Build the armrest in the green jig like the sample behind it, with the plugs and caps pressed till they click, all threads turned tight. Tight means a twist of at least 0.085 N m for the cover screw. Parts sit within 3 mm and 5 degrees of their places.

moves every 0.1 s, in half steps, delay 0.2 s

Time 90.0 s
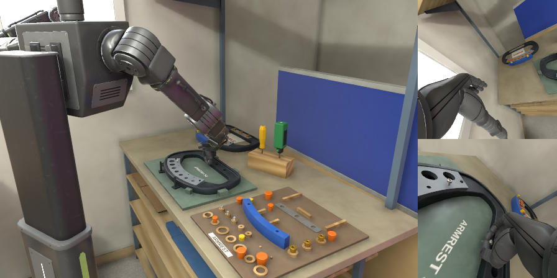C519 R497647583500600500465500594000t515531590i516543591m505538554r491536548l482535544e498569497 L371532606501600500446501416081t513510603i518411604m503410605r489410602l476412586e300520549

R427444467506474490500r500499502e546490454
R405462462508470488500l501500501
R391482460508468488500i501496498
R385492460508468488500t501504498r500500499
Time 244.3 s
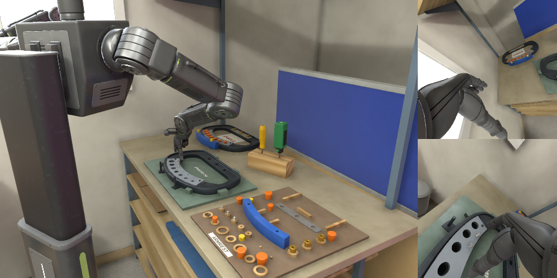C519 R467631571500600500470500595080t513493604i520587605m505587605r492533555l482533550e514556491 L371532606501600501446501416081t513510603i518411604m503410605r489410602l476412586e300519549

R554490398500468502500t499510500m500488500
R565490380500462502500t500511500i500495499m500488500
R569490370500458502500t500513500i500492499m500488500
R569490366500456502500t500512500i500491500m500488500
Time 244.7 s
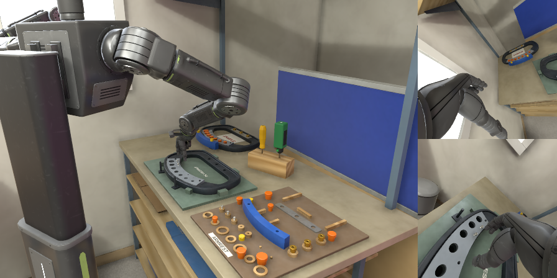C519 R475629557500600500456500590050t512509605i520575606m505569605r492533555l482533550e523549483 L371532606501600501446501416081t513510603i518411604m503410605r489410602l476412586e300519549

R567490366500458502500t500510500i500490500m500488500e545388464
R565494380500464500500t500505500i500488500m500494500e533402473
R560496396498470500500t500504500i500488500m500495500e524446447
R553498408498472498500t500502499i500498499m500498499
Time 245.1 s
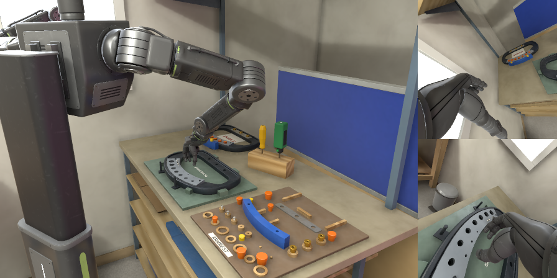C519 R485628538499600501436499577025t512522605i520563606m505556606r492533555l482533550e531534475 L371532606501600501446501416081t513510603i518411604m503410605r489410602l476412586e300519549

R554498400498468500500t500500499i500498500m500498500
R558498386500462500500t500501499i500498499m500499499
R565500372500458502500t501505499i500494499m500497499r500501499l500500499
R569502368502456502500t501507499i500494499m500497499r500500497l500500498
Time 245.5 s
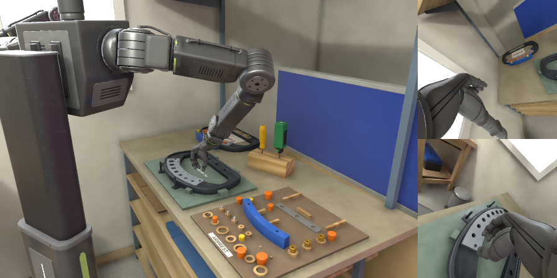C519 R493628525500600500427500568020t513523604i520558605m505554605r492533555l482533550e533533459 L371532606501600500446501416081t513510603i518411604m503410605r489410602l476412586e300519549

R571506367502456500500m500497499l501500498
R571508369500458500500t500497501i500503501m500502501r500500501l500500501
R571512369500460500500t499496501i500502501r500500502e489482432
R571516369500460500500e490482446
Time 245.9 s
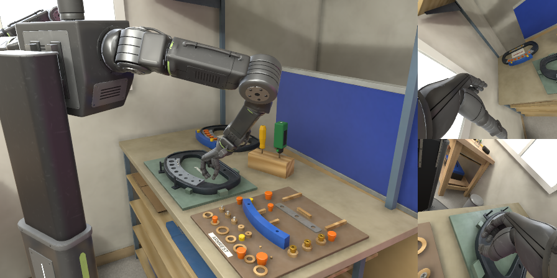C519 R503629505500600501413499550009t513529603i520552604m505551604r492533553l482533548e531533442 L371532605501600501446501416081t513510603i518411604m503410605r489410602l476412586e300519549

R569520372500462500500r500500501
R562524382500464500500
R547532408498470498500
R532540437498476498500
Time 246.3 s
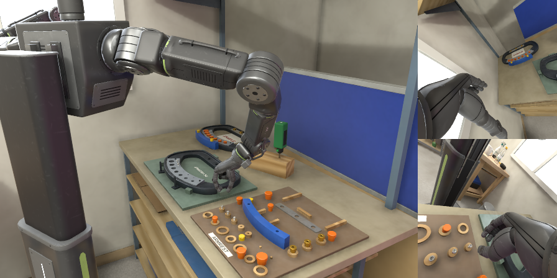C519 R514631486499600501405499531016t513525604i520554605m505553605r492534555l482533550e530531434 L371532606500600501446501416081t513510603i518411604m503410605r489410602l476412586e300520549

R517536467498484498500
hold
R502512494
hold
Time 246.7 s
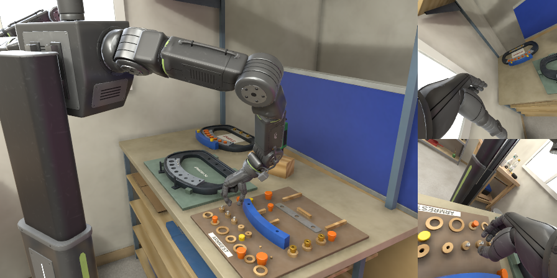C519 R519636476499600500402499520016t513525604i520554605m505554605r492534555l482533550e529533435 L371532606500600501446501416081t513510603i518411604m503410605r489410602l476412586e300519549

hold
hold
hold
hold
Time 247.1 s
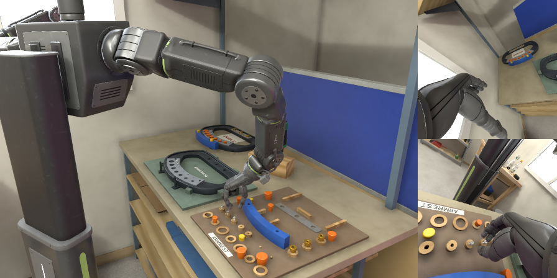C519 R519637475500600500402500519016t513525604i520554605m505554605r492534555l482533550e529533435 L371532606501600501446501416081t513510603i518411604m503410605r489410602l476412586e300520549

hold
R498498500
hold
hold
R500500500
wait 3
R496514490
R495528484500498500500
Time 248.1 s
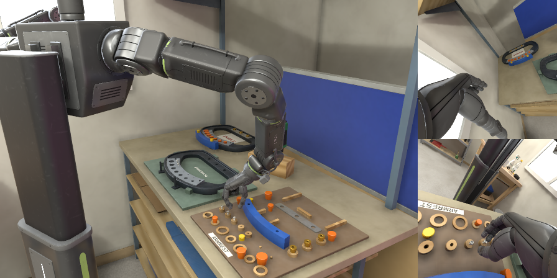C519 R520637476500600500402500519016t513525604i520554605m505554605r492534555l482533550e529533435 L371532606500600501446501416081t513510603i518411604m503410605r489410602l476412586e300520549

R495536480
R495536484
R496532488
R496528494
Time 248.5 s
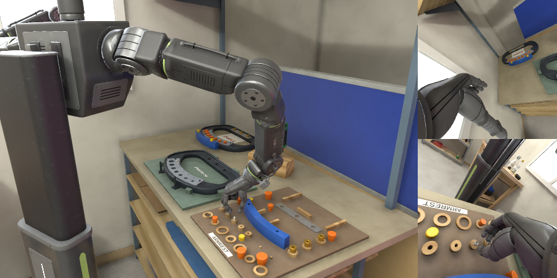C519 R519642474500600500402500518016t513525604i520554605m505554605r492534555l482533550e529536436 L371532606500600501446501416081t513510603i518411604m503410605r489410602l476412586e300520549

R498520496
hold
hold
hold
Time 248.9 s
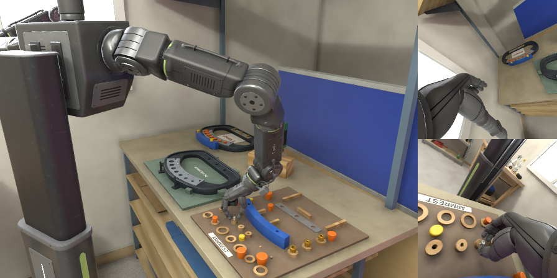C519 R519646473500600500402500518016t513525604i520554605m505554605r492534555l482533550e529538438 L371532606500600501446501416081t513510603i518411604m503410605r489410602l476412586e300520549

hold
Rt500502500i500497500m500497500
Rt500504500i500495500m500495500
Ri500495500m500495500
Rt500504500i500495500m500495500
Rt500504500i500495500m500495500
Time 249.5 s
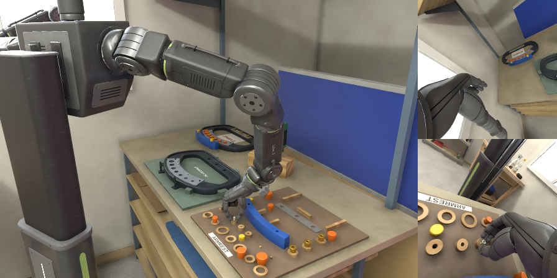C519 R519646473500600500402500518008t513528604i520549605m505549605r492534555l482533550e529538438 L371532606500600501446501416081t513510603i518411604m503410605r489410602l476412586e300520549

Ri500494500m500499500
Rt500504500i500494499m500500499
Rt500501500i500498499m500497499
Ri500500499r500500499l500500499
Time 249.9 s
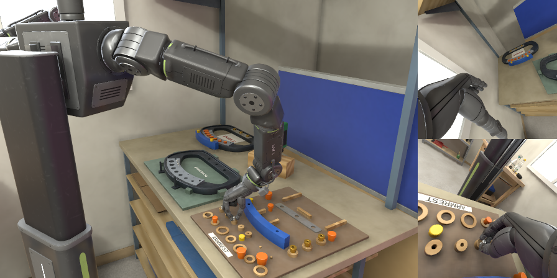C519 R519646473500600500402500518004t512530605i520545606m505548606r492534555l482533550e529538438 L371532606501600501446501416081t513510603i518411604m503410605r489410602l476412586e300520549

Rt501501499
Rm500499499
hold
Rr500500499
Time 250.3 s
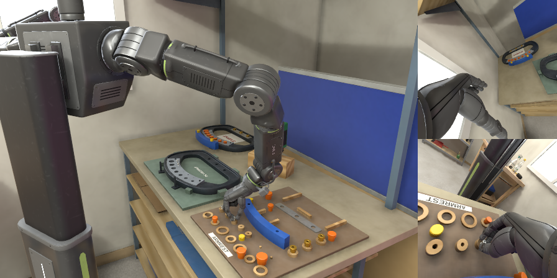C519 R519646473500600500402500518003t513530604i520546605m505546605r492534554l482533549e529538438 L371532606500600501446501416081t513510603i518411604m503410605r489410602l476412586e300520549

Rl501500499
hold
R500496498
R500476498t500501500
R498450502
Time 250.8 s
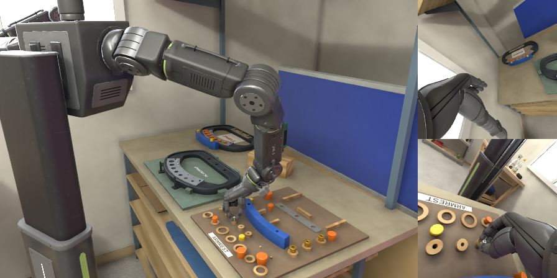C519 R519646473500600500402500518003t513530604i520546605m505546605r492534553l483533548e529538438 L371532606500600501446501416081t513510603i518411604m503410605r489410602l476412586e300520549

R487426518
R477412537e503450474
R459418567
R445432592
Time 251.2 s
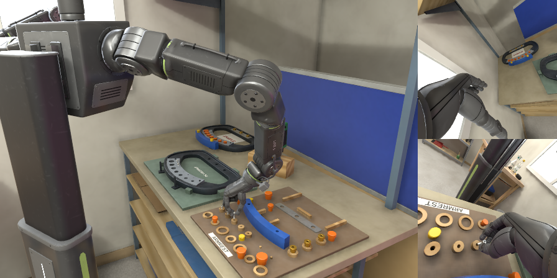C519 R518637475500600500402500518003t513530604i520546605m505546605r492534553l483533548e529533434 L371532606500600501446501416081t513510603i518411604m503410605r489410602l476412586e300520549

R434450612
R429460621
R427470625502500500500e515514581
R425478627
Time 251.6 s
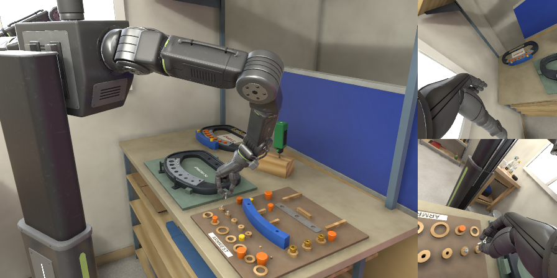C519 R509628490500600500402500518003t513530604i520546605m505546605r492534553l483533548e531531438 L371532606500600501446501416081t513510603i518411604m503410605r489410602l476412586e300519549

R423486625
R423492627
R423496627e496526618
R425500627e487526624
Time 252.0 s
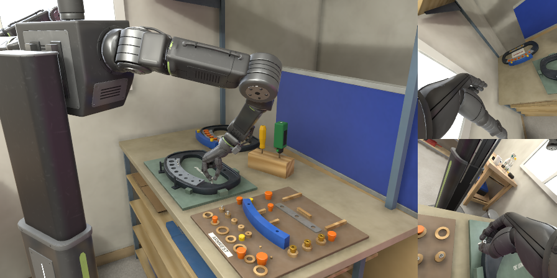C519 R499625508500600500402500518003t513530604i520546605m505546605r492534553l483533548e532534453 L371532606500600501446501416081t513510603i518411604m503410605r489410602l476412586e300519549

R425504627e479524629
R423510627500502496500
R423516625499500486500
R421520623499500478500
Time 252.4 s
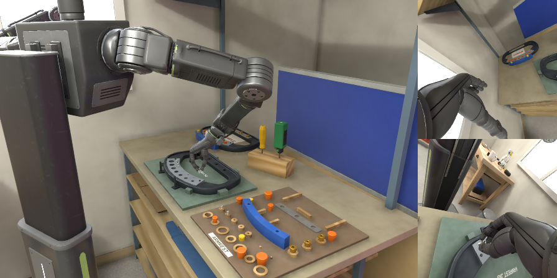C519 R486626530501600500402501518003t513530604i520546605m505546605r492534553l483533548e530538473 L371532606500600501446501416081t513510603i518411604m503410605r489410602l476412586e300519549

R426526617497500474500
R434532606497500472500e423510633
R451540576497502476500e430512603
R468544547499500480500e443514572
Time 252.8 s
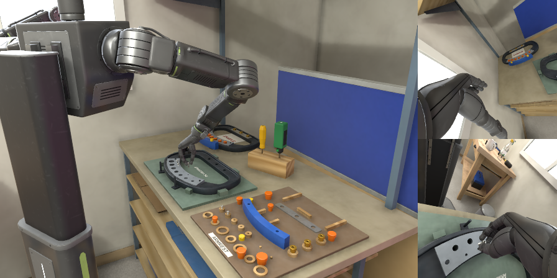C519 R475630549512599497402513517003t513530604i520546605m505546605r492534553l483533548e520541495 L371532606500600501446501416081t513510603i518411604m503410605r489410602l476412586e300520549

R485534521501500486500
hold
R500508500
hold
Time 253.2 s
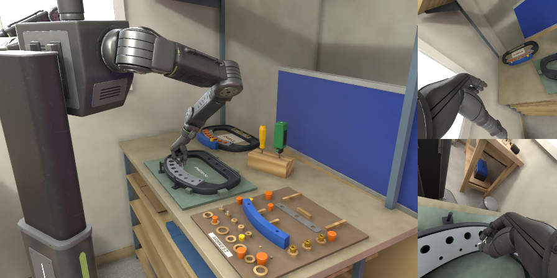C519 R471635555521598496404521517003t513530604i520546605m505546605r492534553l483533548e513543504 L371532606501600500446501416081t513510603i518411604m503410605r489410602l476412586e300520549

hold
hold
hold
hold
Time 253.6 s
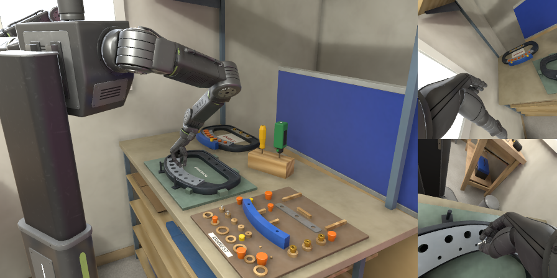C519 R471636555522598496404522517003t513530604i520546605m505546605r492534553l483533548e513543504 L371532606501600501446501416081t513510603i518411604m503410605r489410602l476412586e300520549

R502498494
hold
hold
hold
hold
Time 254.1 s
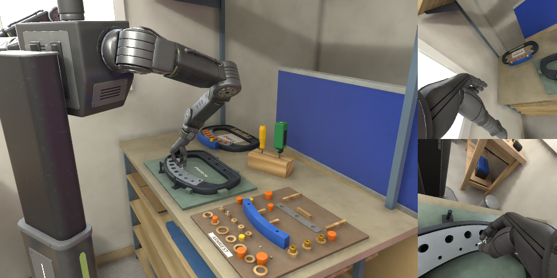C519 R471636555522598497404522517003t513530604i520546605m505546605r492534553l483533548e513543504 L371532606501600501446501416081t513510603i518411604m503410605r489410602l476412586e300520549

R498502498486502491500
R498508500475504485500
R496510502465504479500
R496512504465504479500
R496508502475502483500e455518532
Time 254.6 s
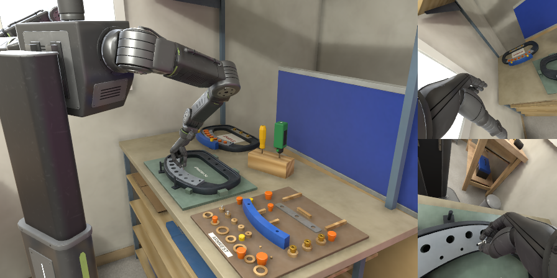C519 R471637555526596489405527517003t513530604i520546605m505546605r492534553l483533548e509543508 L371532606501600501446501416081t513510603i518411604m503410605r489410602l476412586e300520549

R498508500
R498504498494500496500
R498504496498500502500
R502502496501500514500
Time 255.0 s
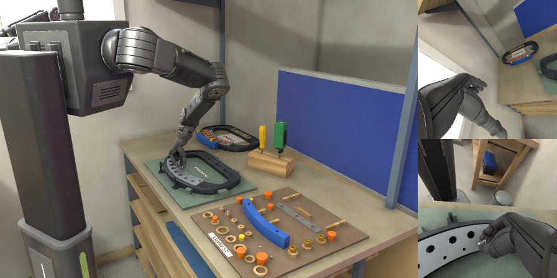C519 R471638555534591476408537513003t513530604i520546605m505546605r492534553l483533548e504545512 L371532606501600500446501416081t513510603i518411604m503410605r489410602l476412586e300519549

R508500496505500526500
R514498497507500534500
R516500497507500534500
R512500494505500526500
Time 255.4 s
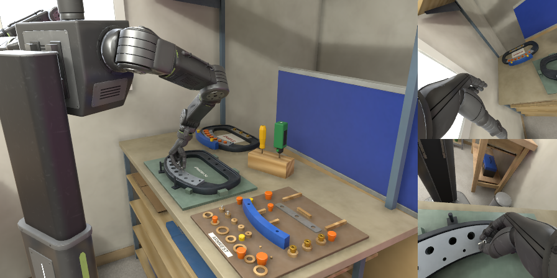C519 R471639555527593476406530513003t513530604i520546605m505546605r492534553l483533548e506548509 L371532606501600501446501416081t513510603i518411604m503410605r489410602l476412586e300519549

hold
hold
hold
Rm500500501
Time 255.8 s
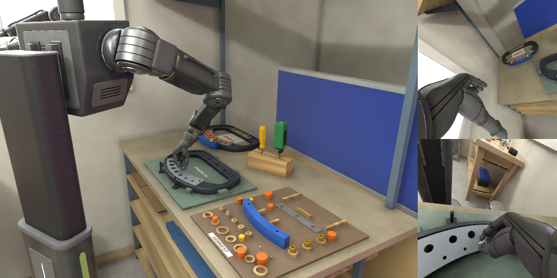C519 R472639555514597479402517514003t513530604i520546605m505546605r492534553l483533548e507551505 L371532606501600501446501416081t513510603i518411604m503410605r489410602l476412586e300519549

hold
hold
R500492496t500502500i499498500
R500484496t500502499m500499499
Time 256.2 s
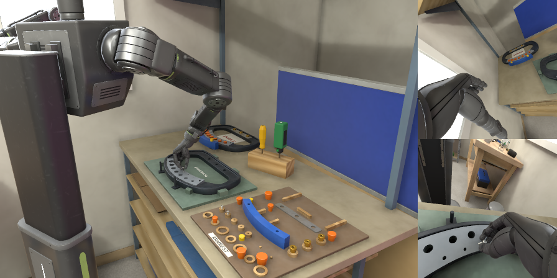C519 R472639555513597479402517514004t513530604i520546605m505547606r492534553l483533548e507551505 L371532606501600500446501416081t513510603i518411604m503410605r489410602l476412586e300519549

R500484498
hold
R500494498
hold
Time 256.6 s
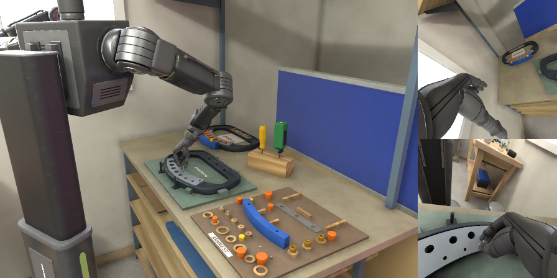C519 R472637554513597479402517514003t513530604i520545606m505546605r492534553l483533548e508550505 L371532606501600501446501416081t513510603i518411604m503410605r489410602l476412586e300519549

hold
hold
R496502498506500492500
R492504498513498486500
R492506498515498487500
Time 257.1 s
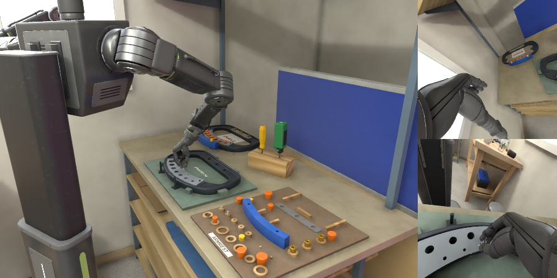C519 R472637555514597479402517514003t513530604i520545606m505546605r492534553l483533548e508549505 L371532606501600501446501416081t513510603i518411604m503410605r489410602l476412586e300519549

R494506496
R496506496
R498504496502500502500
R502502496503500514500
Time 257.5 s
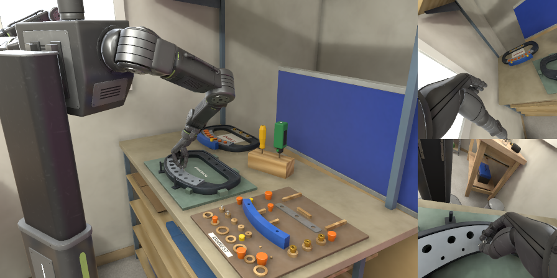C519 R471638555520597485403522514003t513530604i520545606m505546605r492534553l483533548e509548505 L371532606501600501446501416081t513510603i518411604m503410605r489410602l476412586e300519549

R508500496505500526500
R514500495507500534500
R516500495507500534500
R514502497505500526500
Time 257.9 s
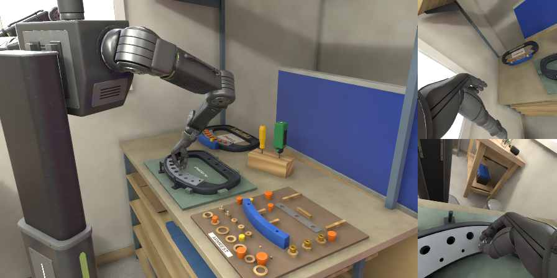C519 R472638555513598486402514515003t513530604i520545606m505546605r492534553l483533548e510551502 L371532606501600500446501416081t513510603i518411604m503410605r489410602l476412586e300519549

hold
R502500498
hold
hold
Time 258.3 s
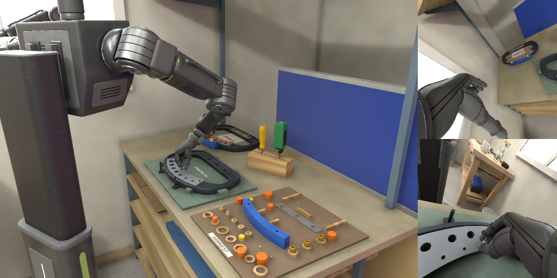C519 R473639555499599489401501515003t513530604i520545606m505546605r492534553l483533548e510555499 L371532606501600501446501416081t513510603i518411604m503410605r489410602l476412586e300519549

hold
R500506496
R500512496500500498500
R500512496
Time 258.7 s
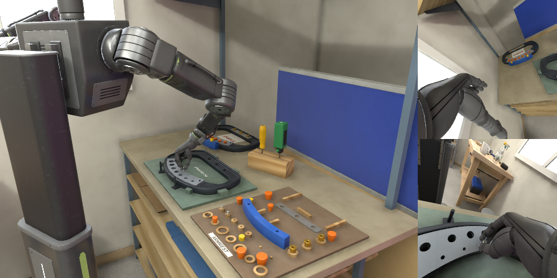C519 R473639555499599489401500515003t513530604i520545606m505546605r492534553l483533548e510555499 L371532606501600501446501416081t513510603i518411604m503410605r489410602l476412586e300519549

R500508496t500501500m500499499
Rm500499500
Rt500499501i500498500m500499500r500500502l500500502
Rt500503501m500496501
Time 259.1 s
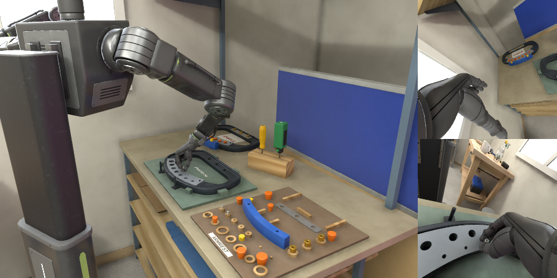C519 R473640554499599489401501515001t513531604i519544605m505545605r492534553l483533548e509556499 L371532606501600501446501416081t513510603i518411604m503410605r489410602l476412586e300519549

hold
Rt500505500
R502498498t500502499i500498499m500499499
R502496500r500500499l500500499
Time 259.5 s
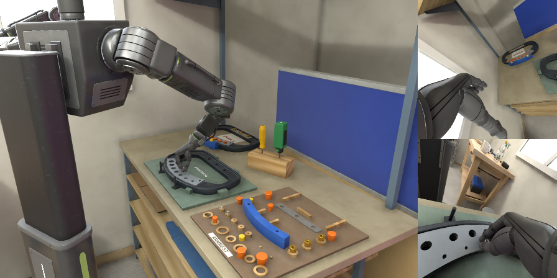C519 R473640554499599489401501515000t513532605i520543606m505543606r492534555l482533550e509556499 L371532606501600501446501416081t513510603i518411604m503410605r489410602l476412586e300519549

R502492500
R502490498
R500490498t500502499l500500499e504490504
R498492496r500501499
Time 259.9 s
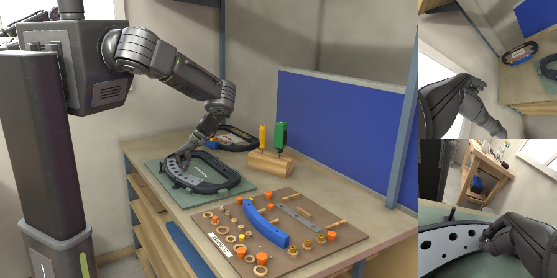C519 R473640555500599489401501515000t513532604i520542605m505543605r492534554l482533549e510555499 L371532606501600501446501416081t513510603i518411604m503410605r489410602l476412586e300519549

hold
R496498496
hold
R498498498
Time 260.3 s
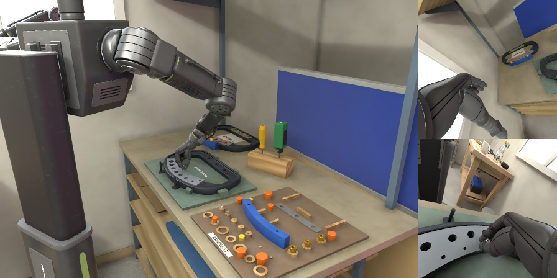C519 R473639554500599489401501515000t513533604i520542605m505543605r492534554l482533549e510554499 L371532606501600501446501416081t513510603i518411604m503410605r489410602l476412586e300519549

hold
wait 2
R500504498
R500508500
R500510500
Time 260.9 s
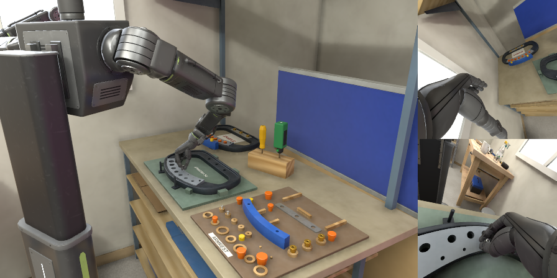C519 R473639555500599489401501515000t513533604i520542605m505543605r492534554l482533549e510554499 L371532606501600501446501416081t513510603i518411604m503410605r489410602l476412586e300519549

R500508500
R500506500
R500504500502500500500
R500502496512500504500
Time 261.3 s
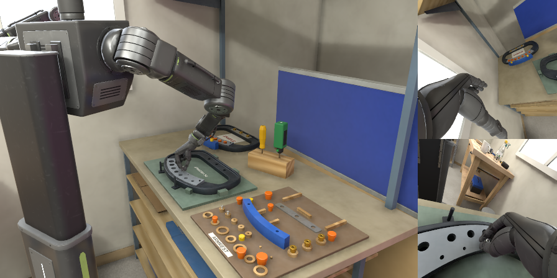C519 R472640555499599489401501515000t513533604i520542605m505543605r492534554l482533549e509555500 L371532606501600501446501416081t513510603i518411604m503410605r489410602l476412586e300519549

R502502492524502509500
R504500488532502513500
R506500488532500513500
R504500490524500509500
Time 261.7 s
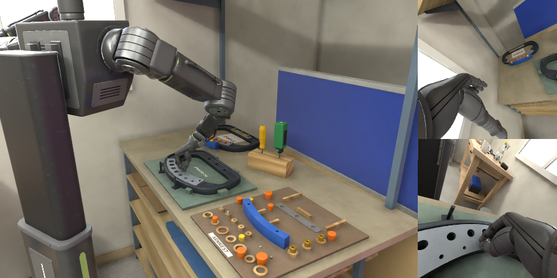C519 R472641555495600500401495515000t513533604i520541605m505543605r492534554l482533549e511557496 L371532606501600500446501416081t513510603i518411604m503410605r489410602l476412586e300519549

hold
hold
hold
hold
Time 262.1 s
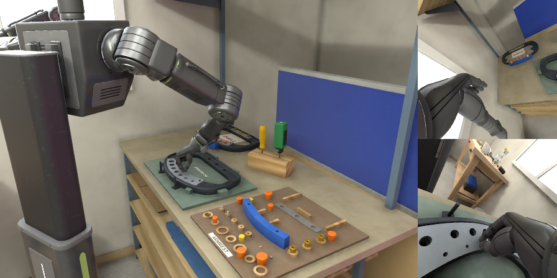C519 R473641554492599507401491514000t513533604i520541605m505543605r492534554l482533549e513558491 L371532606501600501446501416081t513510603i518411604m503410605r489410602l476412586e300519549

hold
hold
R500500498500500502500
R498500498
hold
